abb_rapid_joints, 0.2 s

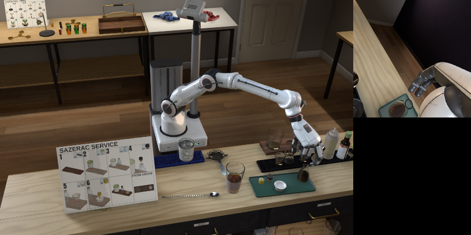R joints -42 39 52 -27 64 -2, 661 517 140, -1 -3 -100, 88 48 -2, 85, tips 21 13 176, 34 119 178, 9 120 178, -14 57 94, -30 56 85. Torso joints 578. Base. Camera 1838 -347 1305, -80 17 -58, 20 98 0
MoveAbsJ [-41.5,38.6,51.9,-27.5,64.4,-2.0], vmax, fine, tool0;
g_MoveTo 85.2;
Set_thumb [21.1,13.0,176.5];
Set_index [33.7,119.1,178.0];
Set_middle [8.8,120.0,177.9];
Set_ring [-14.4,56.5,93.6];
Set_little [-30.3,55.6,84.8];
Set_torso [578.3];
Set_base [0.0,0.0,0.0];

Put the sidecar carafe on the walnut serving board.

MoveAbsJ [-38.5,42.1,49.6,-18.7,60.0,-12.1], vmax, fine, tool0;
g_MoveTo 78.9;
Set_thumb [22.1,13.0,176.5];
Set_index [33.7,118.1,178.0];
Set_middle [8.8,119.0,177.9];
Set_ring [-14.4,57.5,93.6];
Set_little [-29.3,55.6,84.8];
Set_base [0.2,-0.1,0.0];
